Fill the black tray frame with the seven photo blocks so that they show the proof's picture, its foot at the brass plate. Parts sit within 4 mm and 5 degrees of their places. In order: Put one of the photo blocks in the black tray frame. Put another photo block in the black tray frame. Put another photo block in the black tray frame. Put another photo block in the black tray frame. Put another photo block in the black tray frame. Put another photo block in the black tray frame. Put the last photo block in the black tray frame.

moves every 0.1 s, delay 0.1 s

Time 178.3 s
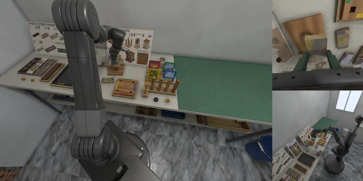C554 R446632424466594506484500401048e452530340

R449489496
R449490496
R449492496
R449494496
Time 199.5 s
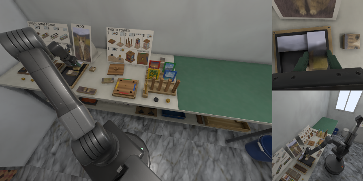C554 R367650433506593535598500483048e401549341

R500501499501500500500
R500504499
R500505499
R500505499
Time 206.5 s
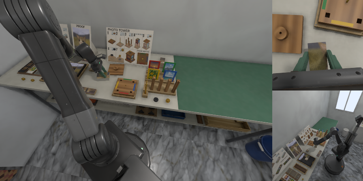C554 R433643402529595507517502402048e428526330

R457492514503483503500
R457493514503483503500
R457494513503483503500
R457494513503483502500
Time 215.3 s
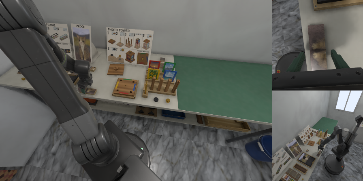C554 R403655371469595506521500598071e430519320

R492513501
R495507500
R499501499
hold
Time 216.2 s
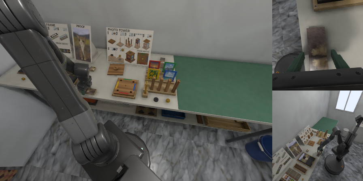C554 R400659372469595506521500598052e427522323

hold
hold
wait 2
R501489499
R499477500
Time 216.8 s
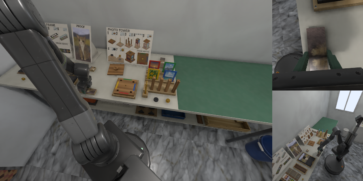C554 R400657372469595506521500598048e428521321

R492467503
R482463507
R470468512501499499500
R460477516
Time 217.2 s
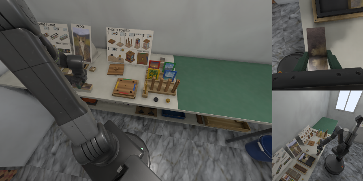C554 R393643376470595507520500598048e429517313

R455485519501499500500
R454490520501499500500
R453494519500499499500
R453498519
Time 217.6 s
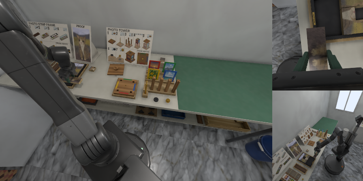C554 R372638384471595506519499598048e420521317

R453501519500499499500
R455505519499498499500
R460513516
R468519513500499499500
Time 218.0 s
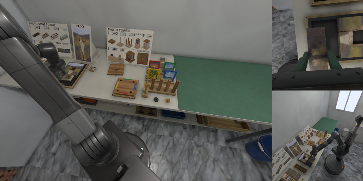C554 R353641393473596504517500599048e407531324

R481520507
R493517503
R500509500
hold
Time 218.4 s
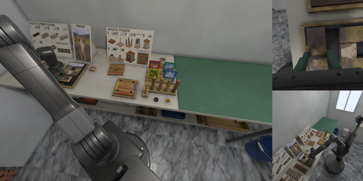C554 R347649395474596505516500599048e402537328

R501500499
hold
hold
R501501499
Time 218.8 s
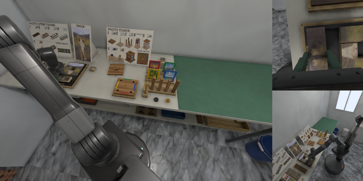C554 R347649395474596505516500599048e402537328

R501504499
R501505499
R500504500500500501500
R500504500
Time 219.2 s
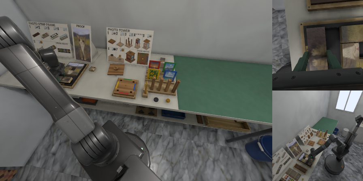C554 R347651395473596505516500599048e402538329

R501504499
R500504499
R499504499
R499504499500500501500
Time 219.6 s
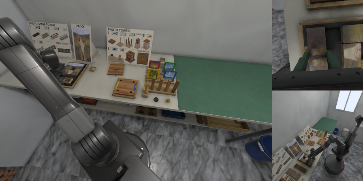C554 R347654395473596504516500599048e401539329

R500504498500500502500
R501504498500500503500
R502504498501500504500
hold
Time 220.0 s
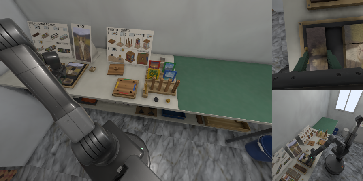C554 R347656395469595505516500599048e401539330

hold
R500500499
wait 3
R500500499500500500510
R500500499500500500509
hold
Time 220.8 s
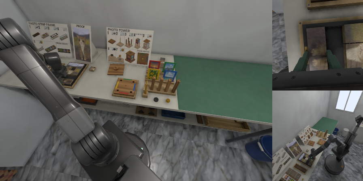C554 R347656395468595505516500599052e401539330

hold
hold
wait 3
R501489499
R503479501500500500514
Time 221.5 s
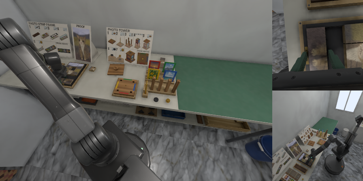C554 R347656394468595505516501599057e402539330

R513472508500501501500
R525471516
R534475522500502500500
R539481526501502500500
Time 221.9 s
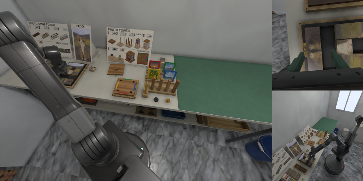C554 R355644400468594505518501598071e410533330

R541487528501502501500
R542490529500502501500
R543493529500502501500
R543496528500502501500
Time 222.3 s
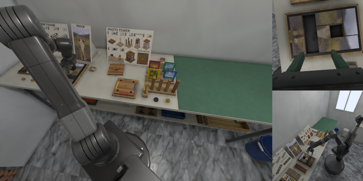C554 R373639413467594507521500598071e419533335

R543498528500502500500
R543499528501502500500
R540500527501502501500
R536501524500502501500
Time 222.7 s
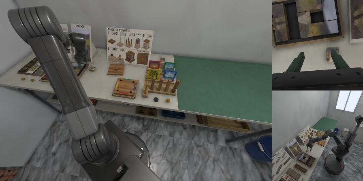C554 R392638425466594508524500597071e428536342

R528501518500502500500
R519500511
R509499505
hold
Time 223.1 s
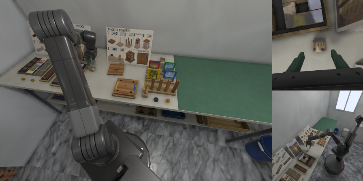C554 R403639433465593509526501597071e432538346

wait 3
R500499498
hold
R500498498
hold
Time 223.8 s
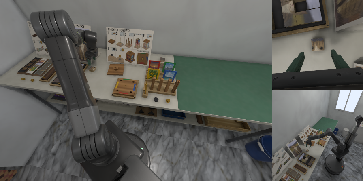C554 R403639433466594509526500597071e432538346

R500499498
hold
R499500499
R496508500
R493517500
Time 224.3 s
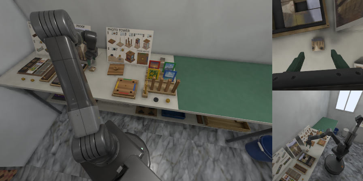C554 R403639433466593509526500597071e431539347

R491524501
R490528502
R490525502
R492520501
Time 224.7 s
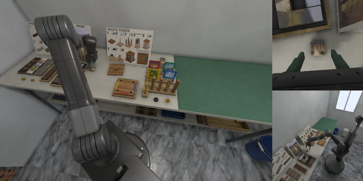C554 R398651434466594508526501597071e428545351

R494516500
R495513500
R497507499
R499501499
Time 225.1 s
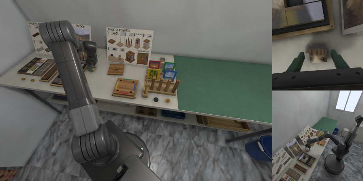C554 R396658434466594509526501597071e426549354

hold
hold
R500499499501500500469
hold
hold
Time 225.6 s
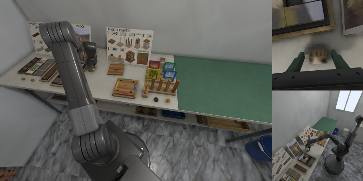C554 R396658434466593509526500597071e426548354

hold
hold
hold
hold
R500499499500500500490
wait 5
R500489498
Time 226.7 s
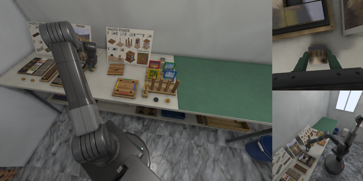C554 R396658435466593509526500597048e426548354

R499478498500502500500
R494467498499507499500
R486464498498514498500
R478470498498521497500
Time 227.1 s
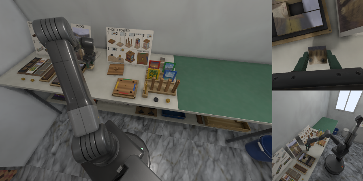C554 R392646434468594512537501593048e425542348

R473480497498527497500
R471488497499530497500
R471492497500530498500
R471495497500530499500
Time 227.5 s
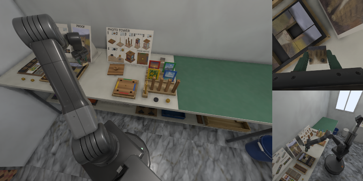C554 R380640434480596521572500569048e417540342

R471496498500530499500
R471498497501530499500
R471500496502530500500
R471501497503530500500
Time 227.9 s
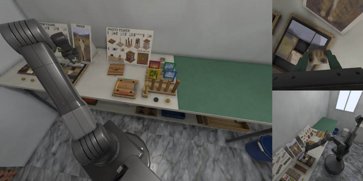C554 R367639433492596529596499529048e407544340

R472504497504530501500
R474512497504528501500
R478518497504523501500
R487520498503514501500
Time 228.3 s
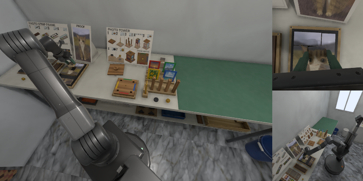C554 R356644432505594534599499488048e396552339

R495517498501506501500
R500509499
hold
hold
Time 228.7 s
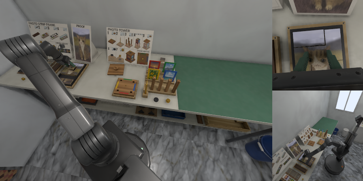C554 R354649432506594535599500483048e394555340

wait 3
R501499500
hold
R501500499
hold
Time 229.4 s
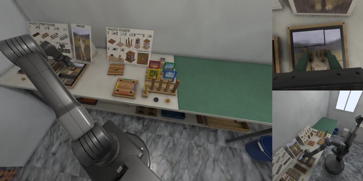C554 R355649432506594535599500483048e394555340

hold
R500501499501500500500
R500503499
R500505499
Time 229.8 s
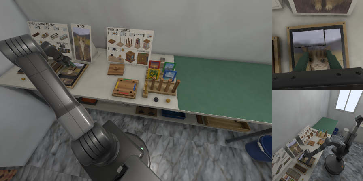C554 R355650432506593535599500483048e394555340

R500505499
R501504499
R501504499
R500504499
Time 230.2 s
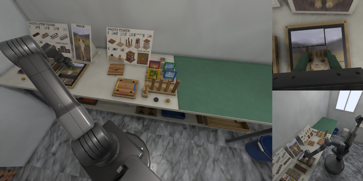C554 R355653432506593535599500483048e394556341

R500504499
R500502499
hold
hold
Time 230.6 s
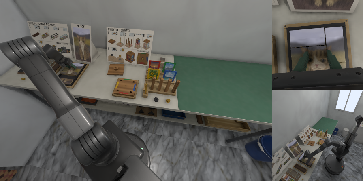C554 R355654432506593535599500483048e393557341

R501499499500500500510
R501499499500500500509
hold
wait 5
R501488499
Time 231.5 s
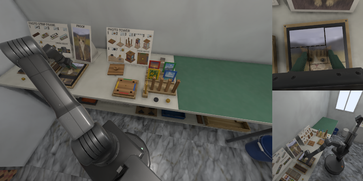C554 R355654432506593535599500483057e393557341

R504477499500501501514
R519471500501505502500
R535473501501510503500
R546478502501513505500
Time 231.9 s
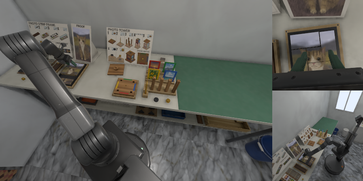C554 R363643433506593536597503475057e400549339

R551484502501514505500
R554487502501515505500
R554488502501515505500
R554488502501515505500
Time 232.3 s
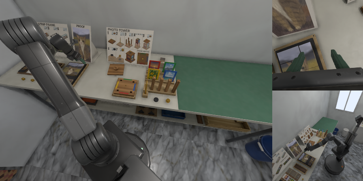C554 R386637434506593536588511454071e412538338

R553488502501516505500
R553488502502516506500
R553488502502515506500
R554488502501515505500
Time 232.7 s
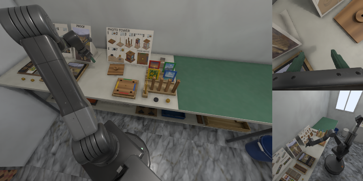C554 R410632435506593536573520435071e425532336

R554488503501515505500
R553488502502515505500
R553488502502515505500
R554489502501516506500
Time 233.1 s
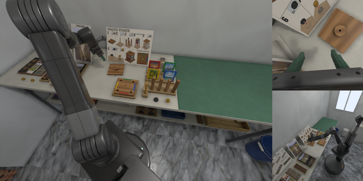C554 R433627437507593537555527421071e436527335

R554490502501517506500
R554490502502517506500
R554491502502518506500
R554493503502519507500
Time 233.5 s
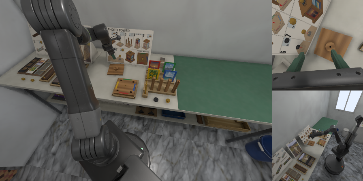C554 R457624438508593537529534410071e447526335

R554494504502520507500
R554495504502521507500
R554496504503522508500
R554497505503523509500
